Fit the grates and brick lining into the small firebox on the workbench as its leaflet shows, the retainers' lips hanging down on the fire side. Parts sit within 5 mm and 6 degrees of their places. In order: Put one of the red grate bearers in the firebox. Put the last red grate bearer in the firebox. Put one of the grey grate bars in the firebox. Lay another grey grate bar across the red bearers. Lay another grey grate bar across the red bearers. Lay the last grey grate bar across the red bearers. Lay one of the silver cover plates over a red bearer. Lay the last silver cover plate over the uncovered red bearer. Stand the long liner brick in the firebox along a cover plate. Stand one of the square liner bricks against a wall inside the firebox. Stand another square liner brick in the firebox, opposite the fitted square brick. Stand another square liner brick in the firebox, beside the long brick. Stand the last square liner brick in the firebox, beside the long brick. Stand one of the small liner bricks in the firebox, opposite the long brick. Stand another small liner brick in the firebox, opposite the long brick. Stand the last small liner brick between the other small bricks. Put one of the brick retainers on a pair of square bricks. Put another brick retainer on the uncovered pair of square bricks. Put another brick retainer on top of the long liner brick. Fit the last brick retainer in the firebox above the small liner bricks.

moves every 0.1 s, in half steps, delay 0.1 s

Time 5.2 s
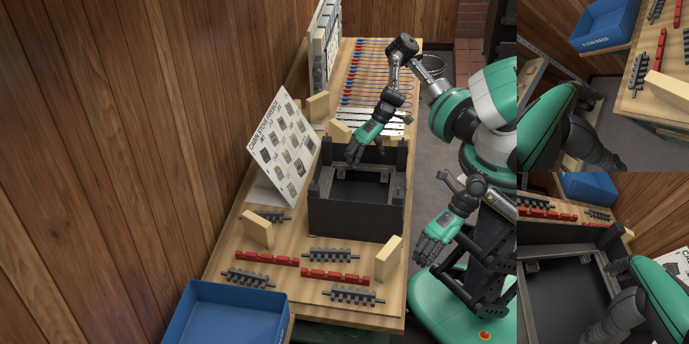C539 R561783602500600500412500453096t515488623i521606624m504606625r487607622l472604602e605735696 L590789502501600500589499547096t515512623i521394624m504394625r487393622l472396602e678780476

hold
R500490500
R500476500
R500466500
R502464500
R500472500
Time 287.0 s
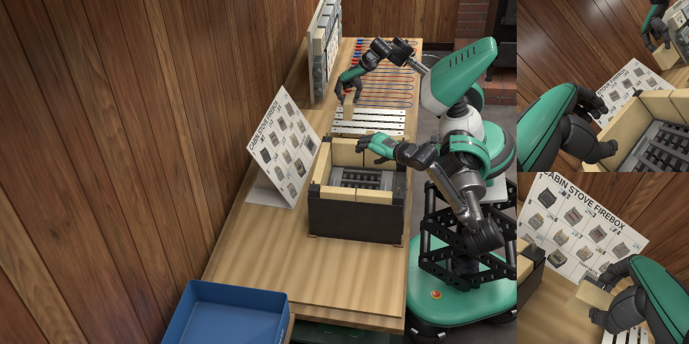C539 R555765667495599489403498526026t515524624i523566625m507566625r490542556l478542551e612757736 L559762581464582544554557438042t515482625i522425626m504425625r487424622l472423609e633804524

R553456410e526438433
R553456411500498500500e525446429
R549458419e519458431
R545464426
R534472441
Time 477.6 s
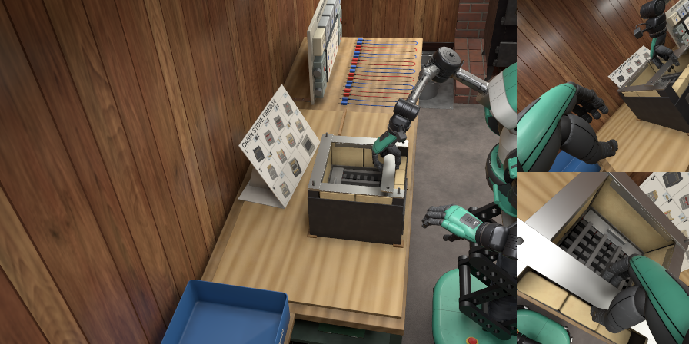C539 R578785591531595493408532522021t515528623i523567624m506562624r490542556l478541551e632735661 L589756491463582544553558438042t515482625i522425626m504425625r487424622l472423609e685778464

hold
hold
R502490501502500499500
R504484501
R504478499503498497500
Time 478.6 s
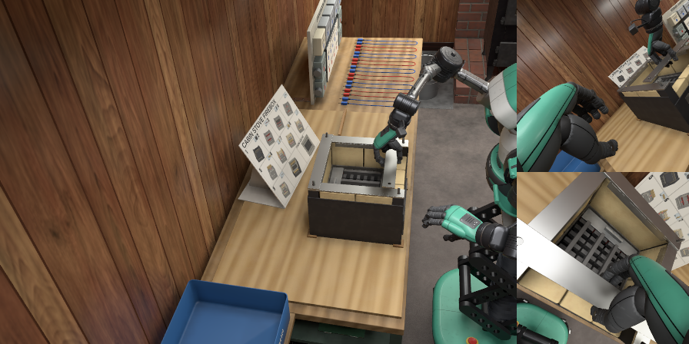C539 R580779590535594496409535523021t514528623i523567624m506562624r490543556l478542551e633733658 L589756491463582544553558438042t515482625i522425626m504425625r487424622l472423609e685778464

hold
hold
R512496499
R524496496500502500500
R531496494
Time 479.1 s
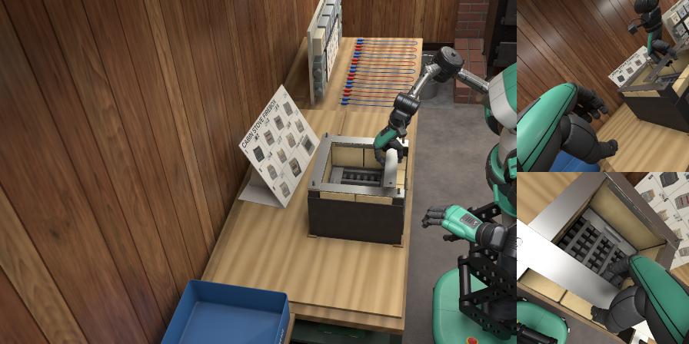C539 R580779590535593497409535524021t514528623i523567624m506562624r490543556l478542551e633733658 L589756491463582544553558438042t515482625i522425626m504425625r487424622l472423609e685778464

R531496492500502500500
R523500494e508492506
R514502496500502500500e507492504
R506502500
hold
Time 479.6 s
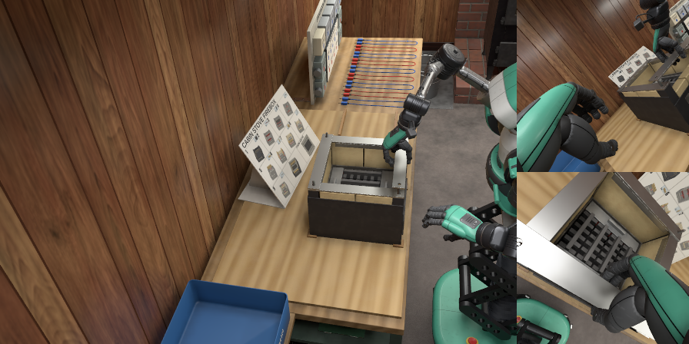C539 R587779589535594496410535526021t514528623i523567624m506562624r490543556l478542551e634731659 L589756491463582544553558438042t515482625i522425626m504425625r487424622l472423609e685778464

hold
hold
hold
R502496499
R501496498
hold
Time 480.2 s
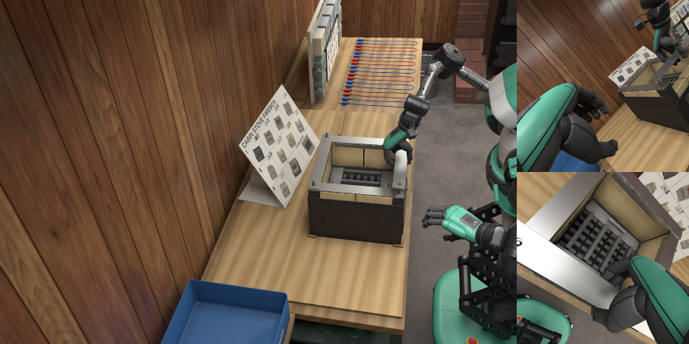C539 R587780589535593496410535526021t514528623i523567624m506562624r490543556l478542551e634731659 L589756491463582544553558438042t515482625i522425626m504425625r487424622l472423609e685778464

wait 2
R501496502
R499498502t502509498i499493499
R499502502
R500506500
R502510499
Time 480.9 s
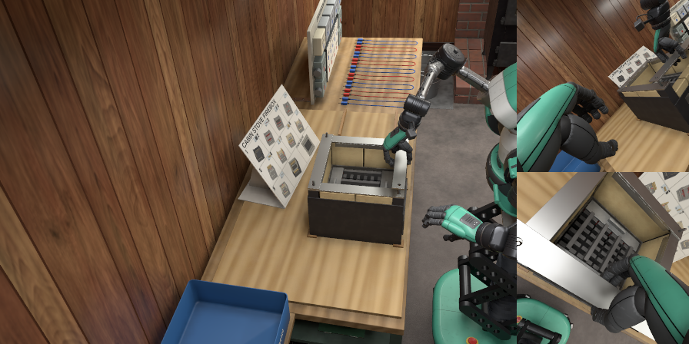C539 R587780589535593496410535526021t515528623i523567625m506562624r490543556l478542551e634731659 L589756491463582544553558438042t515482625i522425626m504425625r487424622l472423609e685778464

R500510500
hold
hold
R502496501
hold
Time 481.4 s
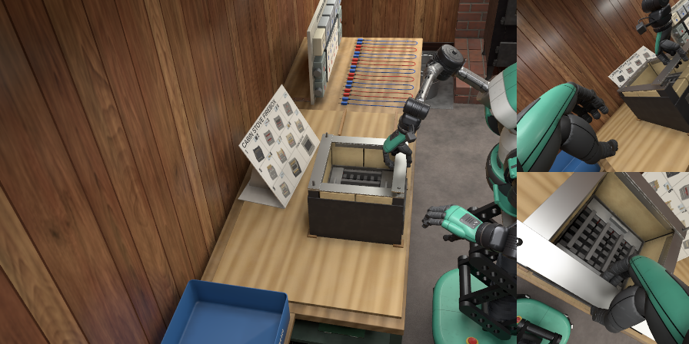C539 R587782589535593496410535526021t515528623i523567625m506562624r490543556l478542551e634732660 L589756491463582544553558438042t515482625i522425626m504425625r487424622l472423609e685778464

hold
R500504500
R500512500
R500514500
R501512502
